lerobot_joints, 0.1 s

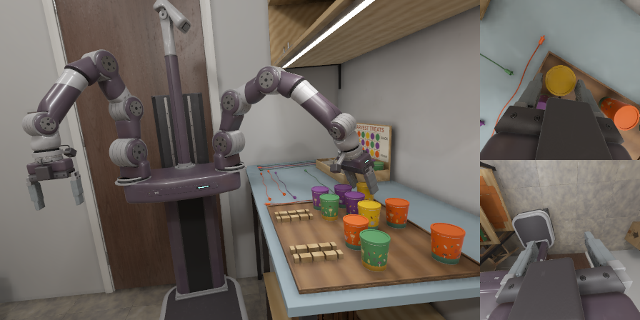R joints 35 -8 23 122 0 43 -35, 274 -340 129, 0 0 -100, 0 -100 0, 94. L joints 47 19 38 77 -34 37 81, 330 589 70, -9 40 -91, 98 22 0, 65. Torso joints 604. Base. Camera 1031 80 347, -97 15 -20, 17 98 -8
{"right_j1.pos": 35.4, "right_j2.pos": -8.1, "right_j3.pos": 23.4, "right_j4.pos": 121.9, "right_j5.pos": 0.0, "right_j6.pos": 42.8, "right_j7.pos": -35.4, "right_grip.pos": 100, "left_j1.pos": 47.1, "left_j2.pos": 18.8, "left_j3.pos": 38.0, "left_j4.pos": 76.7, "left_j5.pos": -33.9, "left_j6.pos": 37.1, "left_j7.pos": 81.3, "left_grip.pos": 70, "t1.pos": 603.6, "forward.pos": 0.0, "left.pos": 0.0, "turn_left.pos": 0.0}

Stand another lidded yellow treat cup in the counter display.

{"right_j1.pos": 35.4, "right_j2.pos": -8.1, "right_j3.pos": 23.4, "right_j4.pos": 121.9, "right_j5.pos": 0.0, "right_j6.pos": 42.8, "right_j7.pos": -35.4, "right_grip.pos": 100, "left_j1.pos": 47.1, "left_j2.pos": 18.9, "left_j3.pos": 38.0, "left_j4.pos": 76.7, "left_j5.pos": -33.9, "left_j6.pos": 37.0, "left_j7.pos": 81.3, "left_grip.pos": 56, "t1.pos": 603.7, "forward.pos": 0.0, "left.pos": 0.0, "turn_left.pos": 0.0}
